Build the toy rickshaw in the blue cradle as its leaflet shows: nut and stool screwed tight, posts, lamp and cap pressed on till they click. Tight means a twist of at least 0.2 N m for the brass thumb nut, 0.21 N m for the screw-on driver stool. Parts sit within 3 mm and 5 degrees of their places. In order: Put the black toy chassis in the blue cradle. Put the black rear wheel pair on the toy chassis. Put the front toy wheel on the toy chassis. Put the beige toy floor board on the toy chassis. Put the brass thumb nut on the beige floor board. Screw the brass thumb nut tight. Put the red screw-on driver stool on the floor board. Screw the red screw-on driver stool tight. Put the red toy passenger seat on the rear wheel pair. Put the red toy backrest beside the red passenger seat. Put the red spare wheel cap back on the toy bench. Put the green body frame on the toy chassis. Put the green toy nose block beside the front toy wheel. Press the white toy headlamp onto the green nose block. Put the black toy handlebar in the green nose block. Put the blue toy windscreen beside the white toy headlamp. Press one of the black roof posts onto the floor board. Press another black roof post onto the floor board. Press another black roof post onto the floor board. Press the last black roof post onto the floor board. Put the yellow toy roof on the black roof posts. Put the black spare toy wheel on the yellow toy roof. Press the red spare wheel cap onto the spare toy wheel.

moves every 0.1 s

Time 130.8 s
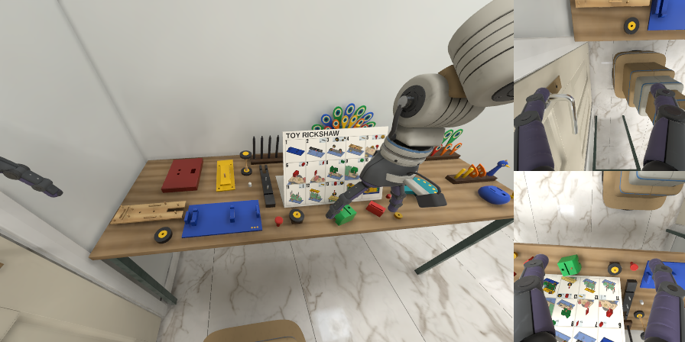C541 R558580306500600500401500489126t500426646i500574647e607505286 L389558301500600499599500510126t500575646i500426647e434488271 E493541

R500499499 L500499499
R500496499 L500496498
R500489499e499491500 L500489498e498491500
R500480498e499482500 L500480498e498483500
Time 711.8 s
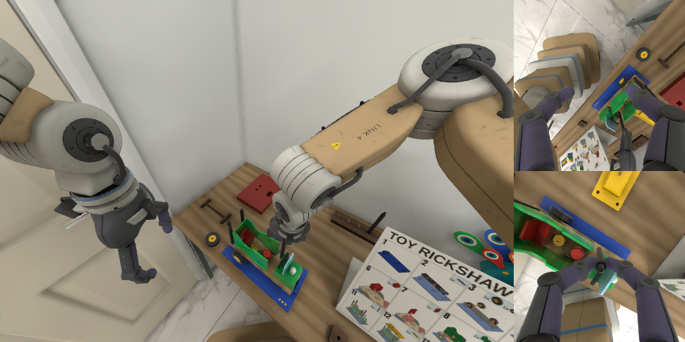C542 R519618309505597522599499484007t500490645i500513646e557518306 L453581287501600500498500600065t500542646i500460647e402497273 E493541

R500501499
R501502499
R501502499
R501503499
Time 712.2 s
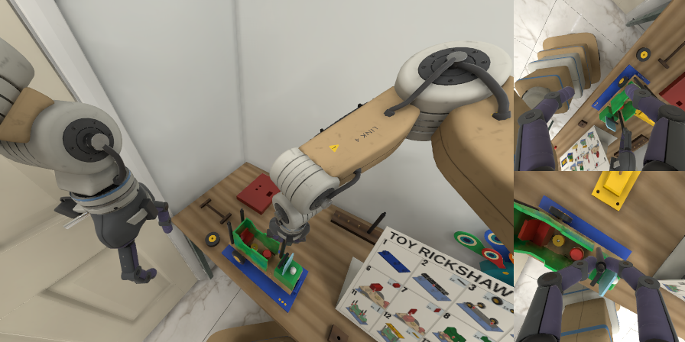C542 R519619309505597522599499484007t500490645i500513646e557519306 L453581287501600500498500600065t500542646i500460647e402497273 E493541

R500504498
R500504498
R501503499
R501502499
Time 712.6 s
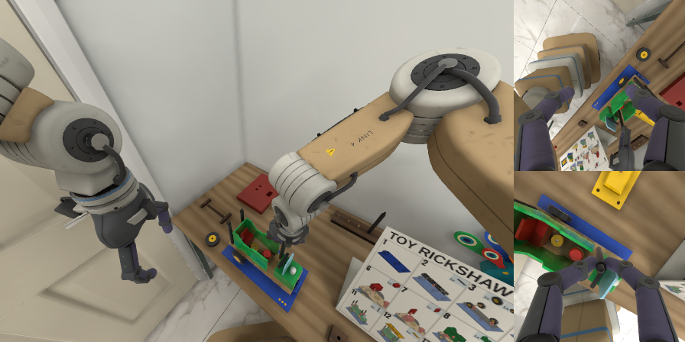C542 R519621309505597522599499484007t500490645i500513646e557521306 L453581287501600500498500600065t500542646i500460647e402497273 E493541

R501502499
R500502499
R500502499t500516492i500475487
R501502499t500519490i500471484
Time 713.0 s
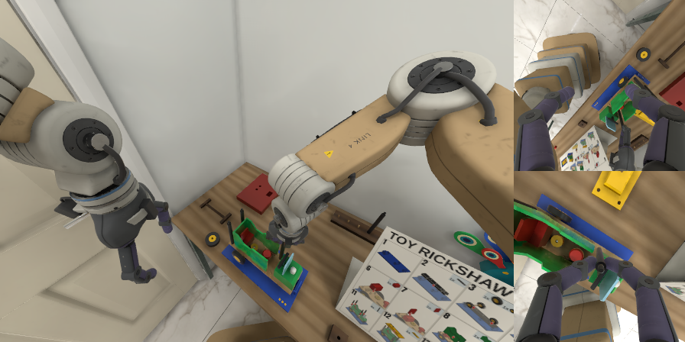C542 R519622310505597522599499484007t500490645i500513646e556521307 L453581287501600500498500600065t500542646i500460647e402497274 E493541

R501499499t500523487i500466479
Rt500525486i500463477
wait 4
Rt500523488i500466480
R502499498t500511495i500483493
Rt500499500i500500501
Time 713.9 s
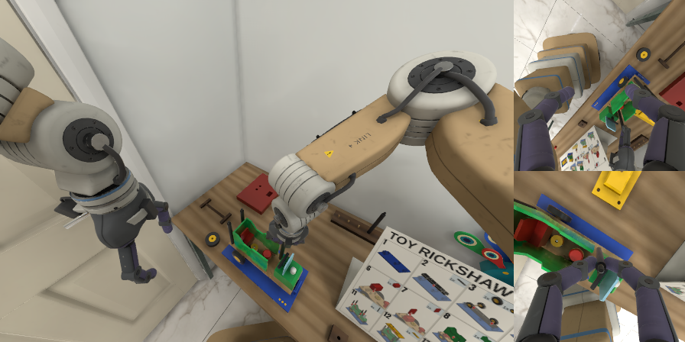C542 R519622309505597522599499484007t500489645i500513646e557521306 L453581287501600500498500600065t500542646i500460647e402497273 E493541

Rt500498500i500502500
Rt500496500i500504500
Rt500488500i500512500
Rt500486500
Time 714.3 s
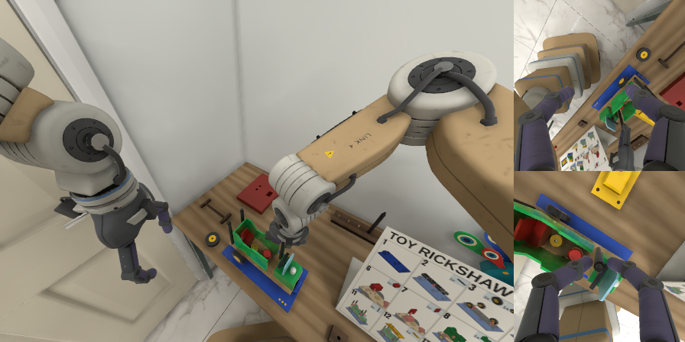C542 R520622309505597522599499484023t500480646i500520646e556521306 L453581287501600500498500600065t500542646i500460647e402497273 E493541

Rt500490500i500507500
Rt500497500
Rt500501500
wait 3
R500495499
R500491499
